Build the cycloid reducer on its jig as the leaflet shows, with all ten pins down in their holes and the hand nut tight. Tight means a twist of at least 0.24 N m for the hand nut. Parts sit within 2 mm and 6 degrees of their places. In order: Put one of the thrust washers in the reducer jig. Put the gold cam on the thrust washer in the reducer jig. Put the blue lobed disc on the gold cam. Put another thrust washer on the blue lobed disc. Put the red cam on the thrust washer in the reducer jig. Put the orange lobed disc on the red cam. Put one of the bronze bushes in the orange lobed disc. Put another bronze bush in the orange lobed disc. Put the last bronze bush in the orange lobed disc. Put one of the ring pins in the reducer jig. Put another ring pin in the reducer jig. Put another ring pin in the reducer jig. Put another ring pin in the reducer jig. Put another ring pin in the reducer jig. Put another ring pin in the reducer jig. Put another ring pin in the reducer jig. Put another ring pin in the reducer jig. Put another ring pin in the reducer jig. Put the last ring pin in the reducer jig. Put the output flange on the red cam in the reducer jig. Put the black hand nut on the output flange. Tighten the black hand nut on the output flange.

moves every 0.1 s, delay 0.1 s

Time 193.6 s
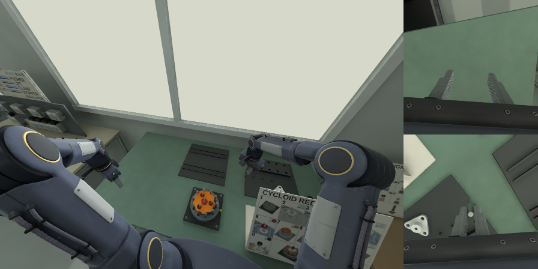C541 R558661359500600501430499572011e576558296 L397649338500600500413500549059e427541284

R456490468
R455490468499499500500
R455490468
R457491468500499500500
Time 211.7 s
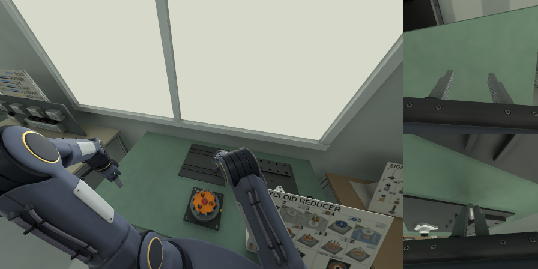C541 R558681375560578518472500596011e526579311 L398649338500600500413500549059e427541283

R495497491497487509500
R494497490496486509500
R494496490495485509500
R493497490494485510500
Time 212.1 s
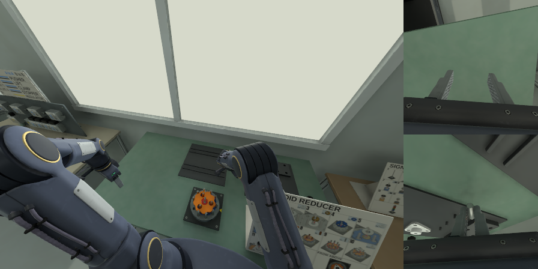C541 R556680372547585523455500589011e533570307 L397649338500600500413500549059e427541284

R494497489494485509500
R494497489494485508500
R493497490493485508500
R493497490492485508500
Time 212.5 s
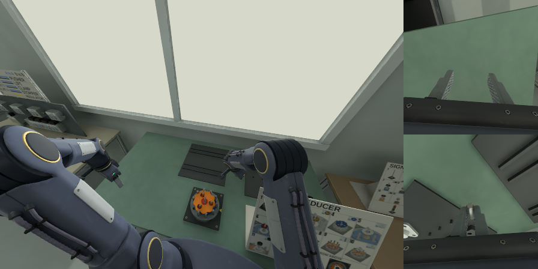C541 R552679368529592524436500577011e546564305 L397649338500600500413500549059e427541284

R494497489492485508500
R494497489492485507500
R494497490491485507500
R494497491491485506500
